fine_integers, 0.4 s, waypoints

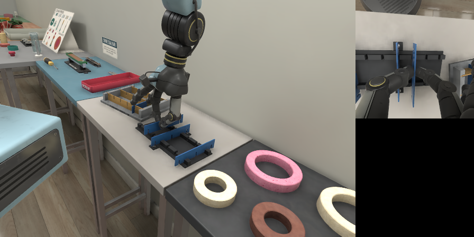R 511 -166 941, -1 16 -99, 58 81 12, 0, tips 0 -12 175, 30 116 164, 0 8 178, -30 116 164. Camera -65 -345 1262, 87 19 -46, 26 -96 8
51058,-16637,94050,-9334,-29304,-2285,0,0,-1198,17488,3034,11646,16359,0,799,17756,-3035,11570,16413

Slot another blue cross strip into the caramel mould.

55087,-12899,98141,-9185,-29363,-2339,0,0,352,16731,3034,10356,17224,0,-1628,16448,-3034,10320,17250
